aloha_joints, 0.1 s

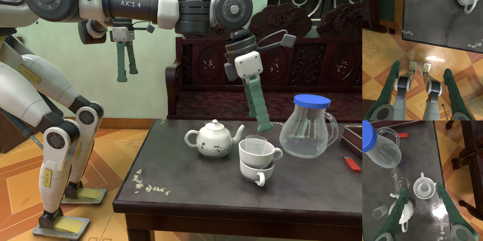R joints 65 -2 -2 57 4 -70 -2, 765 -268 183, 34 0 -94, 0 -100 0, 78. L joints 34 -1 -47 111 2 -112 45, 355 12 231, 0 0 -100, 0 -100 0, 124. Torso joints 377. Camera 617 -770 386, -8 92 -39, 100 8 -1
[0.595, -0.014, -0.829, 1.929, 0.039, -1.963, 0.792, 1.00, 1.135, -0.031, -0.035, 0.991, 0.072, -1.214, -0.030, 0.63, 0.377]

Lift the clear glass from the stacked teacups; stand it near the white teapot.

[0.595, -0.014, -0.829, 1.929, 0.039, -1.962, 0.791, 1.00, 1.138, -0.031, -0.031, 0.954, 0.069, -1.180, -0.030, 0.63, 0.377]
